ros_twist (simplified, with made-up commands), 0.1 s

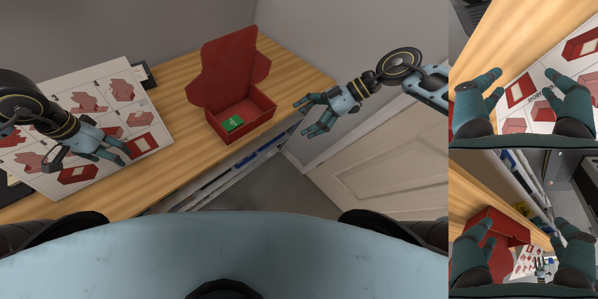R 431 -268 959, 0 57 -82, -100 0 0, 96, tips 19 -56 131, 19 56 131, -19 56 131, -19 -56 131. L 301 328 963, 1 -2 -100, 18 98 -1, 66, tips 18 41 131, 19 -41 131, -19 -41 131, -19 41 131. Base. Head 0 63. Camera 116 0 1356, 46 0 -89, -1 -100 0

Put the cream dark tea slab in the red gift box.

right_twist: {linear: {x: 0.000, y: 0.000, z: 0.000}, angular: {x: 0.00, y: 0.00, z: 0.00}}
right_gripper: {position: 0.096}
right_thumb: {thumb_x: 0.000, thumb_y: 0.000, thumb_z: 0.000}
right_index: {index_x: 0.000, index_y: 0.000, index_z: 0.000}
right_middle: {middle_x: 0.000, middle_y: 0.000, middle_z: 0.000}
right_ring: {ring_x: 0.000, ring_y: 0.000, ring_z: 0.000}
left_twist: {linear: {x: -0.127, y: 0.234, z: 0.002}, angular: {x: -0.01, y: -0.01, z: 0.51}}
left_gripper: {position: 0.066}
left_thumb: {thumb_x: 0.000, thumb_y: 0.000, thumb_z: 0.000}
left_index: {index_x: 0.000, index_y: 0.000, index_z: 0.000}
left_middle: {middle_x: 0.000, middle_y: 0.000, middle_z: 0.000}
left_ring: {ring_x: 0.000, ring_y: 0.000, ring_z: 0.000}
cmd_vel: {linear: {x: 0.000, y: 0.000}, angular: {z: 0.00}}
head: {pan: 0.00, tilt: 0.00}
